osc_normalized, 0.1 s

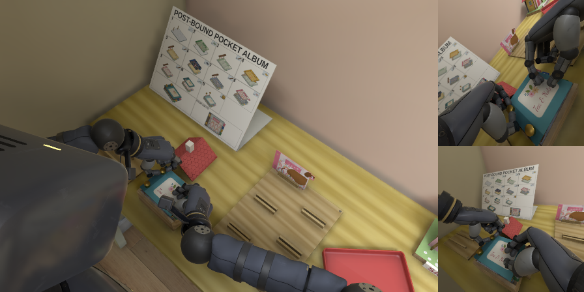R 406 103 89, 8 70 -71, 100 -9 1, 8, tips 15 35 124, 23 58 126, 6 58 125, -10 40 66, -21 39 60. L 468 181 66, 0 0 -100, -76 65 0, 5, tips 18 -32 106, 18 -61 107, 7 -44 74, -10 -40 66, -21 -40 59. Base. Camera 61 -177 896, 54 26 -80, 45 -89 2

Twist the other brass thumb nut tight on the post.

[0.000, 0.000, 0.000, 0.000, 0.000, 0.000, 0.80, 0.000, 0.000, 0.000, 0.000, 0.000, 0.000, 0.000, 0.000, 0.000, 0.000, 0.000, 0.000, 0.000, 0.000, 0.000, 0.002, -0.002, -0.011, -0.002, -0.003, -0.121, 1.00, 0.006, -0.045, -0.018, 0.008, 0.027, -0.018, 0.000, 0.000, -0.007, 0.000, 0.000, 0.000, 0.000, 0.000, 0.000, 0.000, 0.000, 0.000]
